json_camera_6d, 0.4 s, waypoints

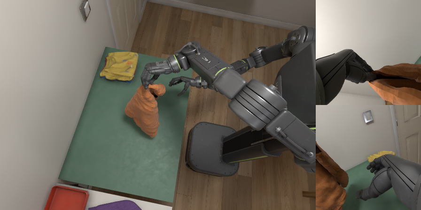R 92 -83 1029, -73 66 20, -63 -75 20, 59, tips 13 3 105, 18 75 105, 3 75 105, -10 76 102, -23 75 92. L -46 -77 716, -46 77 44, 88 33 33, 0, tips 15 -31 106, 17 -42 106, 4 -37 104, -11 -38 102, -23 -40 92. Base. Camera 1155, 7 -36 -93
{"right": {"position": [0.092, -0.083, 1.029], "rotation": [-0.277, -0.020, -0.961, -0.627, -0.754, 0.196], "gripper": 0.059, "thumb": [0.013, 0.003, 0.105], "index": [0.018, 0.075, 0.105], "middle": [0.003, 0.075, 0.105], "ring": [-0.010, 0.076, 0.102], "little": [-0.023, 0.075, 0.092]}, "left": {"position": [-0.046, -0.077, 0.716], "rotation": [-0.109, -0.544, 0.832, 0.882, 0.333, 0.333], "gripper": 0.000, "thumb": [0.015, -0.031, 0.106], "index": [0.017, -0.042, 0.106], "middle": [0.004, -0.037, 0.104], "ring": [-0.011, -0.038, 0.102], "little": [-0.023, -0.040, 0.092]}, "base": [0.000, 0.000, 0.000]}

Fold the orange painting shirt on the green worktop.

{"right": {"position": [0.080, -0.076, 1.020], "rotation": [-0.288, -0.044, -0.957, -0.589, -0.780, 0.213], "gripper": 0.060, "thumb": [0.013, 0.003, 0.105], "index": [0.018, 0.075, 0.105], "middle": [0.003, 0.075, 0.105], "ring": [-0.010, 0.076, 0.102], "little": [-0.024, 0.078, 0.090]}, "left": {"position": [-0.046, -0.077, 0.716], "rotation": [-0.109, -0.544, 0.832, 0.882, 0.333, 0.333], "gripper": 0.000, "thumb": [0.016, -0.060, 0.093], "index": [0.016, -0.027, 0.098], "middle": [0.004, -0.034, 0.101], "ring": [-0.011, -0.038, 0.102], "little": [-0.023, -0.040, 0.092]}, "base": [0.000, 0.000, 0.000]}
